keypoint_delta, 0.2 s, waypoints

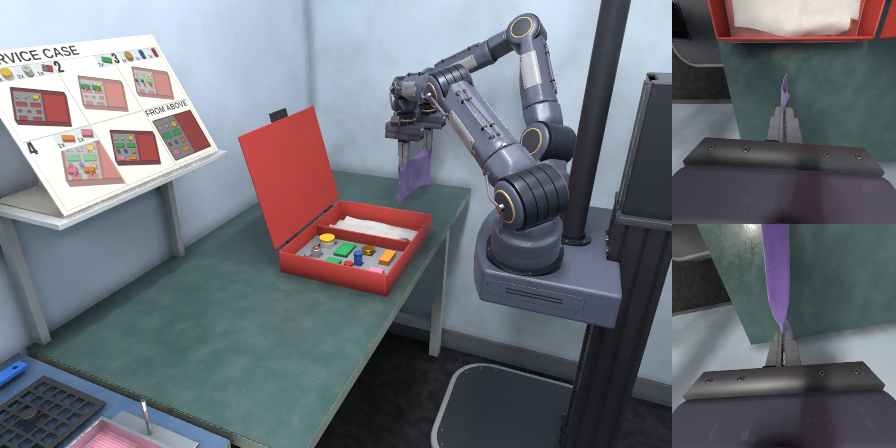R 300 477 1643, 6 99 10, -85 0 52, 2. L 199 476 1480, 0 100 0, -86 0 52, 2. Base. Camera 657, -1 42 91, 100 3 0

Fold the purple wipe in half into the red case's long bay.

R499488497505500497497500502 L498488498496500502503500497 B500500500
